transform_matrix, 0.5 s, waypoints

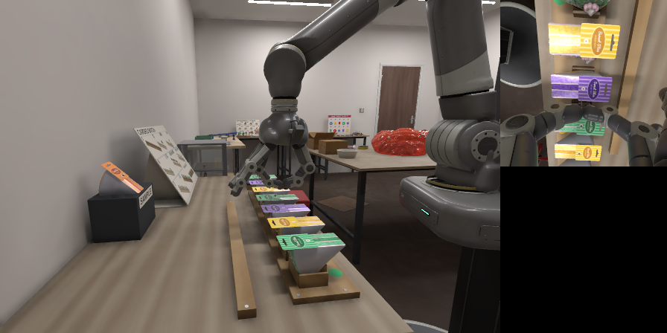R 486 102 907, 2 0 -100, 95 31 2, 0, tips 0 -13 158, 30 113 165, 0 8 160, -30 115 165. Base. Camera 453 682 1071, 18 -96 -19, -98 -18 -1
matrix: -0.313 0.950 0.017 0.486 0.950 0.313 -0.003 0.102 -0.008 0.015 -1.000 0.907; gripper: 0.000; thumb: 0.000 -0.013 0.158; index: 0.030 0.113 0.165; middle: 0.000 0.008 0.160; ring: -0.030 0.115 0.165
base: 0.000 0.000 0.000

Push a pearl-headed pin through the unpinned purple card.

matrix: -0.313 0.950 0.016 0.484 0.950 0.313 0.004 0.112 -0.001 0.016 -1.000 0.900; thumb: 0.000 -0.012 0.157; index: 0.030 0.114 0.165; middle: 0.000 0.006 0.159; ring: -0.030 0.119 0.162
